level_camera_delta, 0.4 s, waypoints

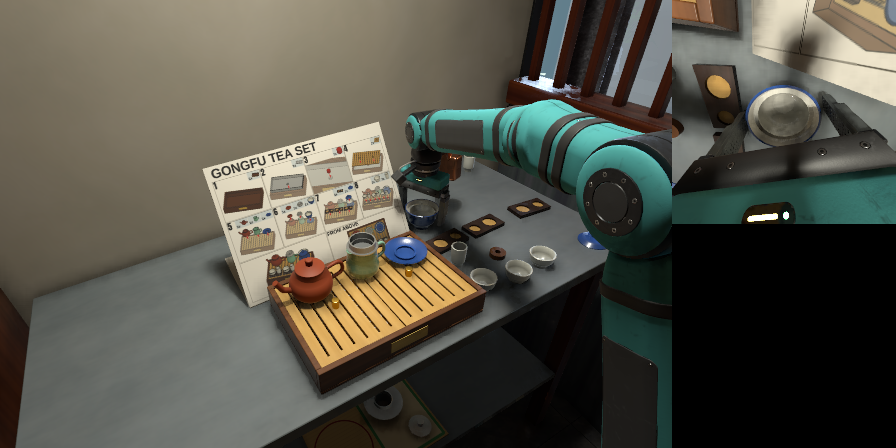R 184 585 876, 0 100 0, -75 0 66, 101. Camera 1425, -3 57 82, 100 6 0

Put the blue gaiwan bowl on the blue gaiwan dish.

R500503500500501500500
